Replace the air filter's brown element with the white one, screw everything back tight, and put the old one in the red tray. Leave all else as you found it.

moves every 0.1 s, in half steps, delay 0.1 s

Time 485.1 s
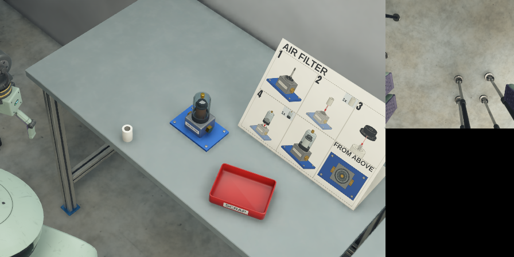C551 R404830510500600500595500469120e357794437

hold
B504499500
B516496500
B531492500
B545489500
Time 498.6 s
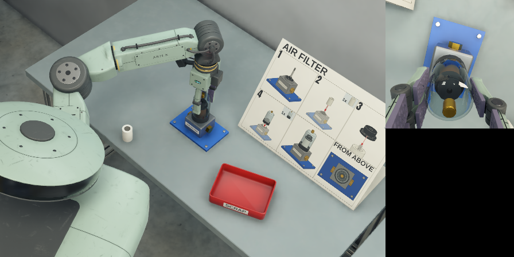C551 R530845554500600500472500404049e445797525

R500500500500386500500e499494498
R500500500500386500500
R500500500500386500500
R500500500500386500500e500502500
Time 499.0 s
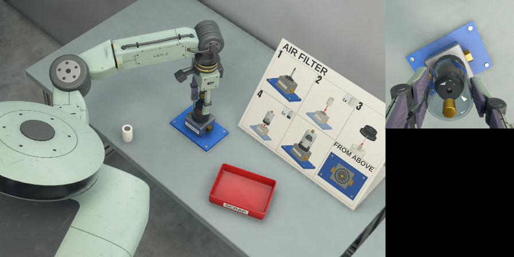C551 R530845554500600500543500410049e445795525

R500500500500386500500
R500500500500386500500e500510503
R500500500500386500500
R500500500500388500500
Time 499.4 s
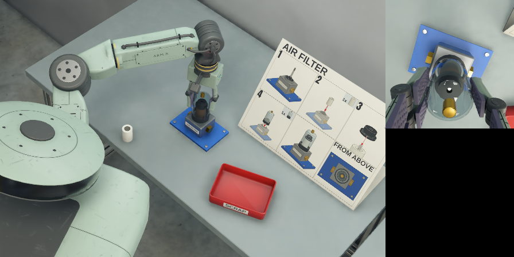C551 R530845554500600500598500481049e445796525

R500500500500388500500e498502501
R500500500500394500500
R500500500500410500500
R500500500500438500500
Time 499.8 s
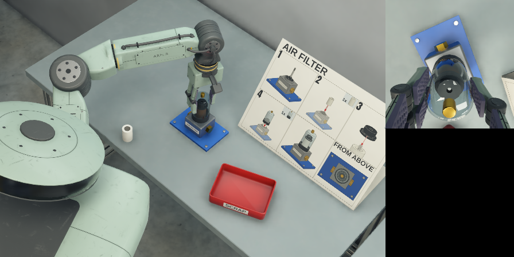C551 R530845554500600500588500548049e445795525

R500500500500472500500
hold
hold
R500500500500500500510
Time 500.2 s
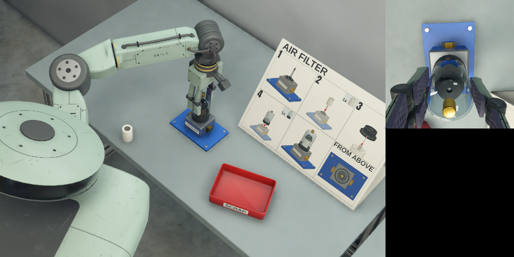C551 R530845554500600500571500571049e445794525

R500500500500500500508
hold
hold
R500500500500506500500
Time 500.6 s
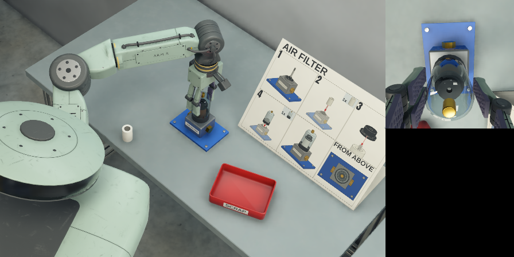C551 R530845554500600500571500571057e445794525

R500500500500540500500e498504501
R500500500500578500500
R500500500500600500500e499522508
R502502499500610500500
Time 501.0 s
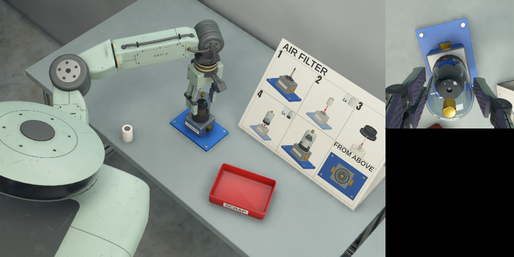C551 R530845554500600500587500548057e445796525

R502500499500612500500e502524509
R502500499500612500500
R500500500500612500500e503520508
R500500500500612500500
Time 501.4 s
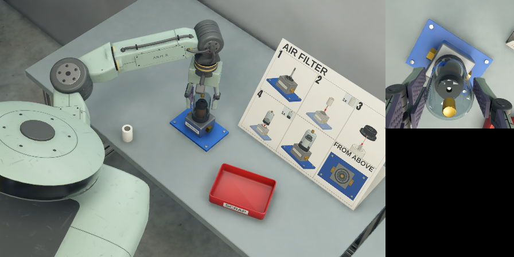C551 R530845554500600500596500471057e445801527

R500500500501610502500e505518506
R500500500500610500500
R499500498500610500500e502510503
R500502500500610500500e500490497
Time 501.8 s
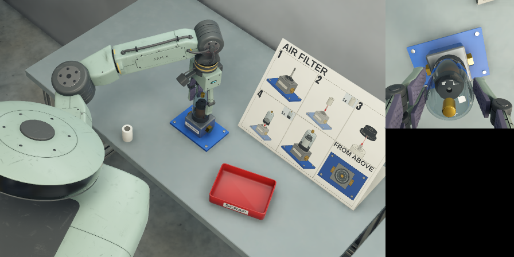C551 R530845554500600500535500406057e446806529

R500500500501610502500e500490497
R500498500500612500500
R500500500500610500500e500500500
R498502501500610500500e496486495
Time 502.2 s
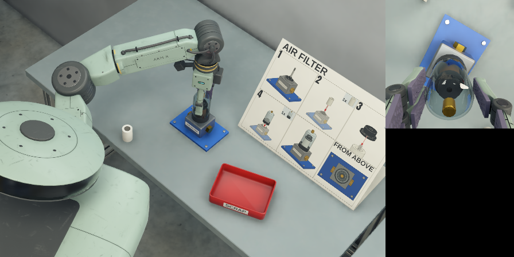C551 R530845554500600500465500406057e446806529

R497500500500606500500
R500500500500596500500e502510503
R501500502500560500500
hold
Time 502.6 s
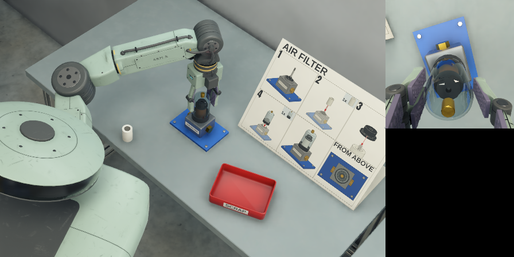C551 R530845554500600500410500456057e446806529

hold
hold
R500502500500500500483
hold
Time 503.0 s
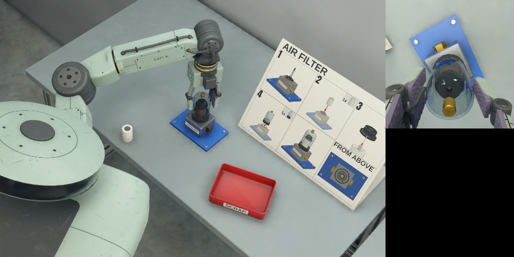C551 R530845554500600500406500466057e446806529

R500500500
hold
hold
hold
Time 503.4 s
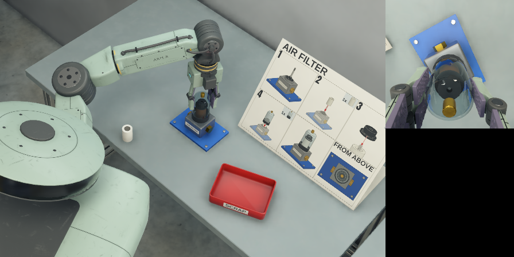C551 R530845554500600500406500466049e446806529

R500500500500496500500
R500498500500470500500
R500498500500440500500
R500498500500412500500e498480494
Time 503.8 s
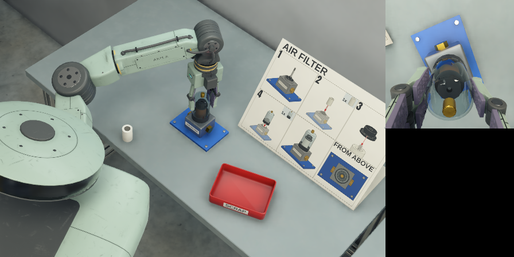C551 R530845554500600500412500452049e446806529

R500496500500396500500
R500496500500388500500e498472491
R502494499500388500500
R502494499500386500500e501472492
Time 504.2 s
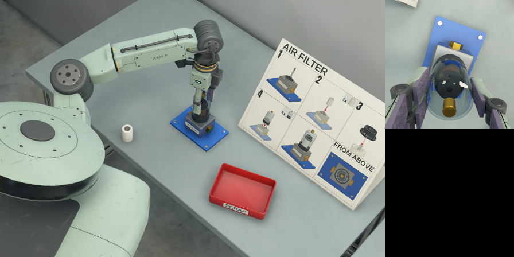C551 R530845554500600500469500405049e445802527

R500494500500388500500
R500494500500388500500e501470489
R500494500500386500500
R500494500500386500500e503492498
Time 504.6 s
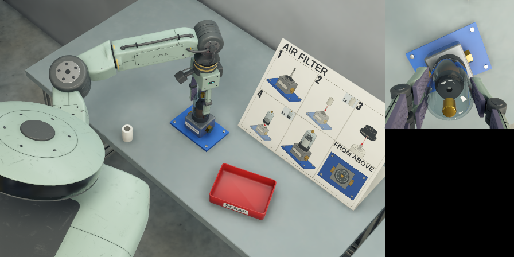C551 R530845554500600500557500418049e445795525

R500494500500386500500
R500494500500386500500
R500494500500386500500e503500500
R500494500500386500500
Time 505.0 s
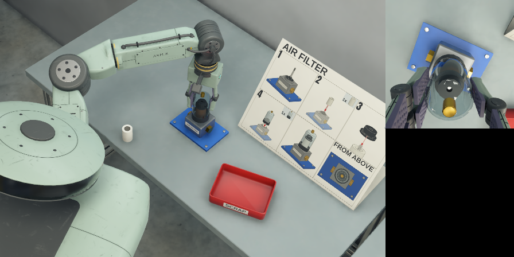C551 R530845554500600500599500487049e445795525

R500494500500386500500e503500500
R500494500500386500500
R500494500500388500500
R500494500500386500500e501504502
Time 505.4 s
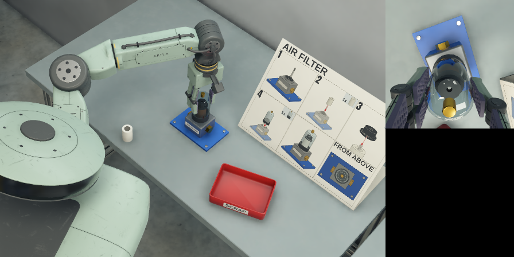C551 R530845554500600500577500564049e445794524

R500494500500388500500
R500494500500400500500
R500494500500422500500
R500494500500454500500
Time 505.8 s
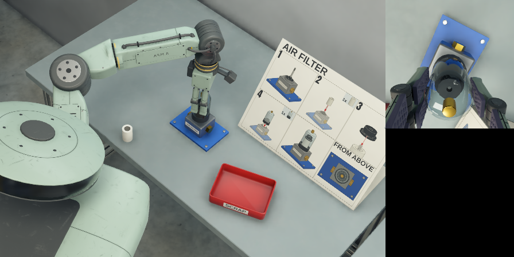C551 R530844554500600500523500597049e445794525

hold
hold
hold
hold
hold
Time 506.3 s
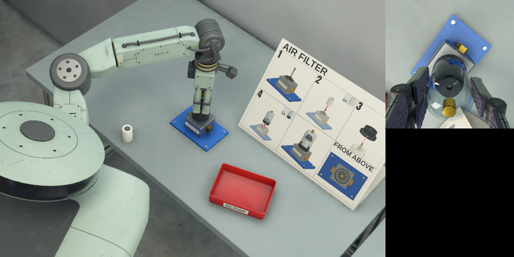C551 R530844554500600500510500599049e445793524

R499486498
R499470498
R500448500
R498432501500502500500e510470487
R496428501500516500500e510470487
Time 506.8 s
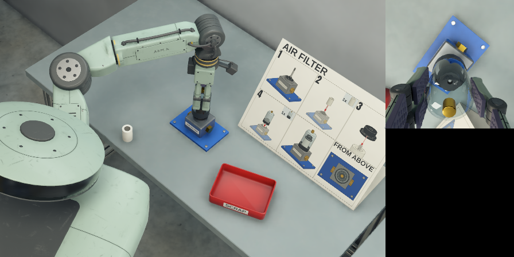C551 R530838554500600500510500599050e446791523

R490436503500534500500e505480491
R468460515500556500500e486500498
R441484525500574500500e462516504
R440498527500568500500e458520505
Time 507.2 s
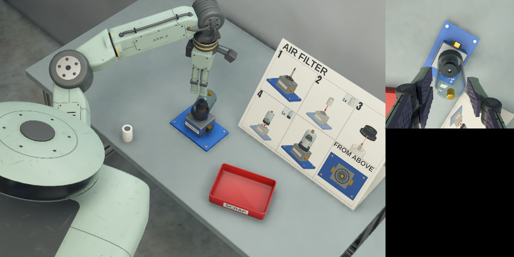C551 R527825555500600500533500594040e446787521

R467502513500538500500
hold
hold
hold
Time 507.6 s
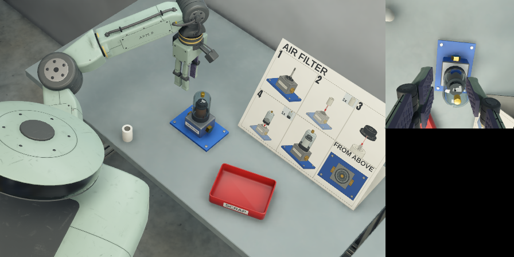C551 R519825558501600500561500579040e440790522

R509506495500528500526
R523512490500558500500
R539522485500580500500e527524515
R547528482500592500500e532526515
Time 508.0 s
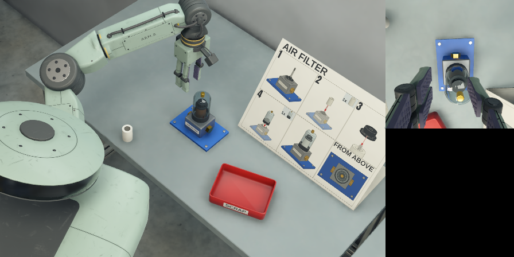C551 R521826557501600500576499565047e442792523

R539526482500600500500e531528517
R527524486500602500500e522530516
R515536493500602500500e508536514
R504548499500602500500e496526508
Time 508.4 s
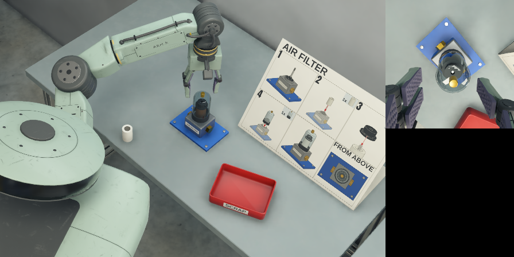C551 R529832554500600500600500501066e448798526

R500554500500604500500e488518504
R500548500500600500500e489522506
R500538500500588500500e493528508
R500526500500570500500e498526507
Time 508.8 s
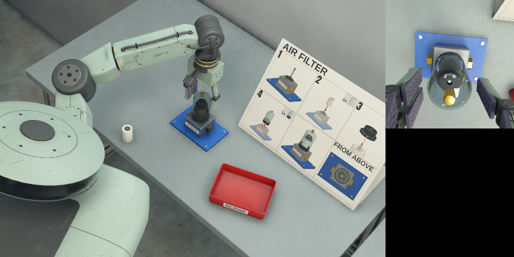C551 R530842554500600500574500432066e446803528

R500512500500542500500e497514502
R500502500
hold
hold
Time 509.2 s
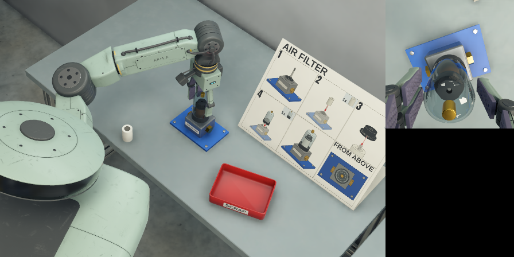C551 R530845554500600500547500412066e446807529

R500500500500500500474
hold
hold
hold
hold
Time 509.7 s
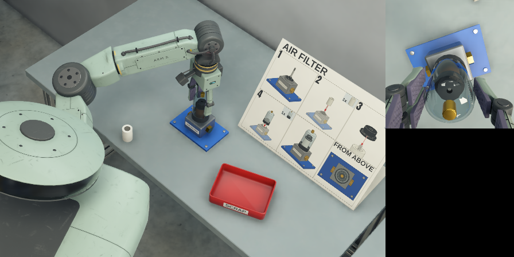C551 R530845554500600500547500412054e446807529

hold
hold
hold
R500500500500496500500
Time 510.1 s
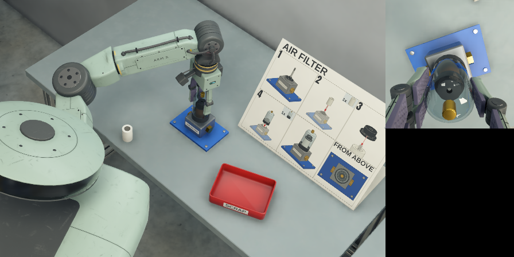C551 R530845554500600500547500412049e446807529

R500500500500474500500
R500498500500448500500
R500498500500422500500e496484495
R499496498500406500500
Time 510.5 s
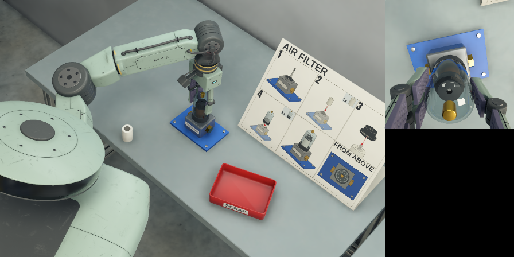C551 R530845554500600500566500425050e446805529

R500496500500396500500
R499496498499398498500e497478492
R499494498500408500500
R499494498499428498500
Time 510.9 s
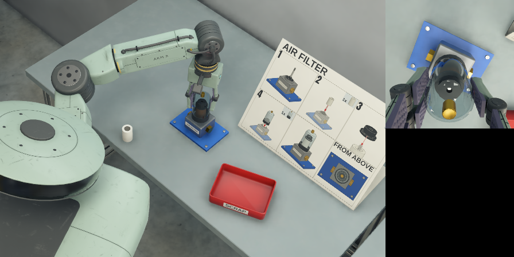C551 R530845554500600500598500478050e446802528

R500494497499456498500
hold
R500496500500494500500
hold
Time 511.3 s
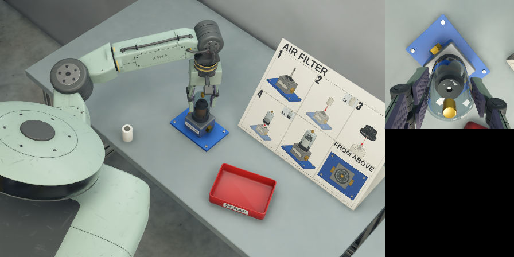C551 R530845554500600500599500510049e445801527

hold
R500496500
R500492500
R500488500
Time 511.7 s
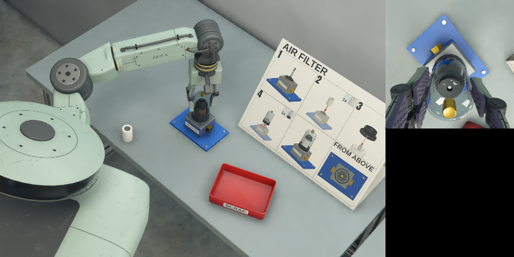C551 R530844554500600500599500512049e445800527

R500490500
R500494500
hold
hold
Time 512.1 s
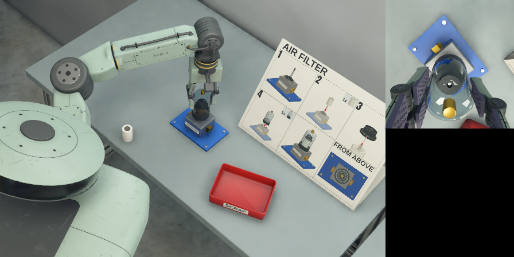C551 R530842554501600500599499512049e445800527

R500488500
R500472500
R500450500e510470490
R498434501
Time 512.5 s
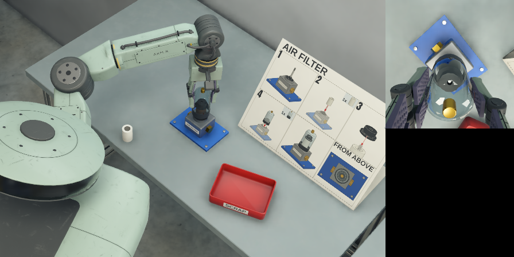C551 R530840554500600500599500512049e446799526

R492434503500508500500
R482446506500516500500
R458468517501526502500
R432488527501536502500e454504496
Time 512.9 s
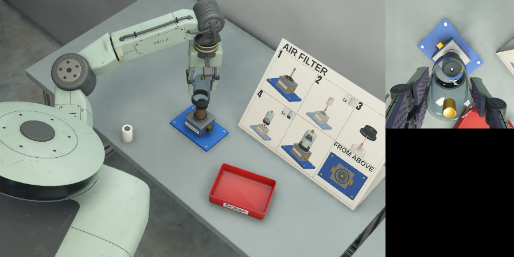C551 R528827554501600500600499506049e447793524

R416508535500546500500e436516496
R410520537498550501500e434526496
R413538535498552501500e435538497
R419554533498554501500e434530490
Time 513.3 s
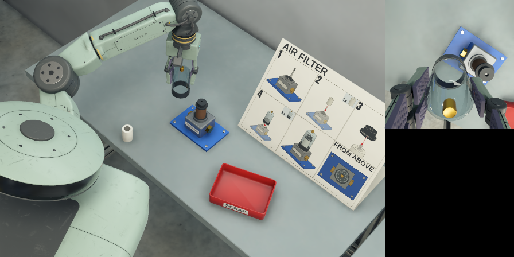C551 R510828562500600500596500471049e432798523

R435572527500554500500e443522489
R455582520500552500500e455534494
R471590512501554502500e466550501
R485588507501552502500e475554504
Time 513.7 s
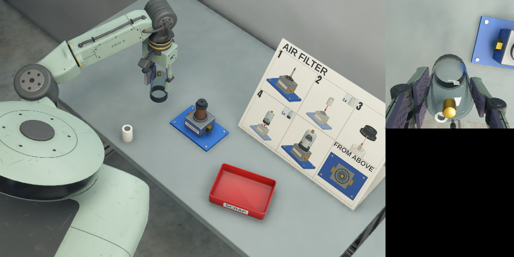C551 R497844567500600500577500436049e422806522

R494570502500548500500e485542504
R499552498500540500500
R500532500500530500500
R500520500500522500500
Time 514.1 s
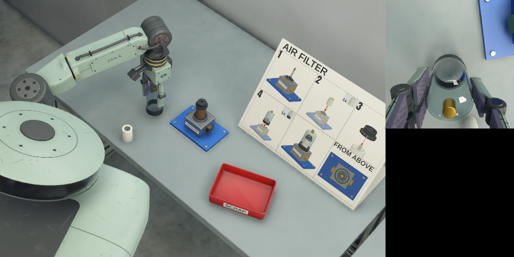C551 R496857568500600500555500416049e420812523

hold
R500502500500504500500
R500502500
hold
